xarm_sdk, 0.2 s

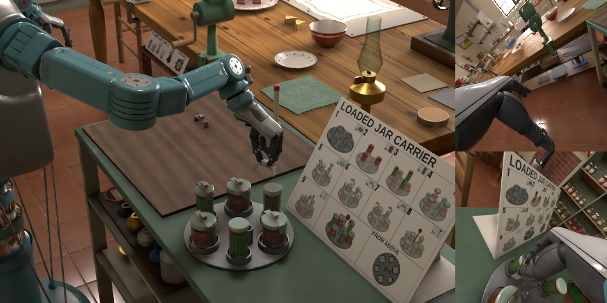R 416 -601 158, 0 0 -100, 15 -99 0, 6, tips 15 32 124, 16 60 125, 6 45 63. L 435 333 137, 0 0 -100, -97 -23 0, 96, tips 15 12 123, 21 -106 124, 4 -106 125. Base. Camera -605 -1576 1036, 58 63 -52, 73 -68 -1
right.set_servo_cartesian([416.5, -601.0, 157.6, -179.9, 0.0, 8.8])
right.set_gripper_position(49)
right.move_thumb(15.4, 31.6, 124.4)
right.move_index(15.9, 59.7, 125.5)
right.move_middle(6.4, 44.6, 62.8)
left.set_servo_cartesian([435.3, 333.2, 137.0, -180.0, -0.1, -76.7])
left.set_gripper_position(850)
left.move_thumb(15.2, 12.0, 123.1)
left.move_index(21.2, -105.7, 124.2)
left.move_middle(4.1, -106.2, 125.3)
base.move(0.0, 0.0, 0.0)

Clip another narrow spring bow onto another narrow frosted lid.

right.set_servo_cartesian([409.2, -617.5, 161.6, -179.9, 0.0, -1.2])
right.set_gripper_position(0)
right.move_thumb(16.1, 40.6, 121.5)
right.move_index(17.6, 50.3, 122.5)
right.move_middle(6.3, 44.7, 62.8)
